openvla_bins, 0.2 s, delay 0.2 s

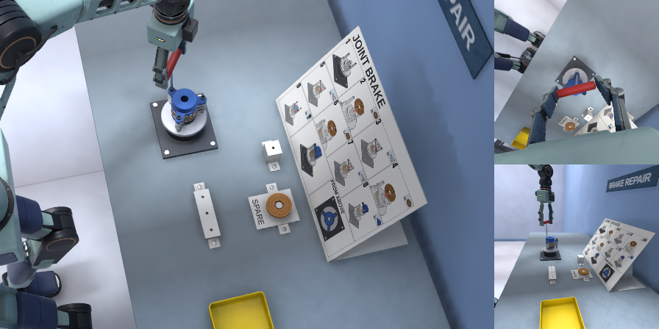R -159 -211 1578, -9 42 90, 36 -83 42, 83. Base. Camera 2384, 9 -43 -90

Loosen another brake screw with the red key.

129 128 128 128 128 128 147 128 128 128
